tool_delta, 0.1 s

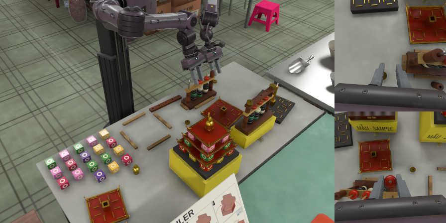R 145 803 1093, 30 91 -29, -68 -1 -73, 27. L 266 902 1299, 32 87 -38, -78 0 -63, 26. Base. Camera 1812, 0 67 74, 100 0 0

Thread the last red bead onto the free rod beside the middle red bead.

R476467492495501511473 L499499500500500500500
